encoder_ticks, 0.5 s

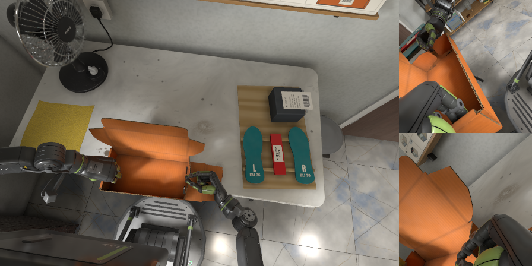R joints -30 27 -3 96 129 -49 -30, 274 -144 63, -1 99 -10, 100 1 -5, 0, tips 17 44 122, 19 54 125, 6 44 65, -10 42 58, -22 41 53. L joints 41 59 -87 125 -118 41 153, 245 126 43, -1 3 -100, -2 100 3, 8, tips 16 -23 125, 22 -45 121, 6 -47 122, -11 -45 61, -21 -41 53. Torso joints 454. Base. Camera 173 -187 809, 35 4 -94, 14 -99 1
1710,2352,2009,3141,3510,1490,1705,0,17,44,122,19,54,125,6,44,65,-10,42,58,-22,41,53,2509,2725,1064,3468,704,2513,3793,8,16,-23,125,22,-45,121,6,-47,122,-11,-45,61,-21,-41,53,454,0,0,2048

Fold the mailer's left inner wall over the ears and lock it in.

1710,2351,2009,3140,3510,1490,1704,0,15,38,124,17,54,126,6,43,74,-10,40,67,-21,39,60,2505,2734,1066,3469,712,2500,3787,0,16,-30,124,23,-51,124,6,-52,125,-10,-42,60,-21,-41,54,454,0,0,2048
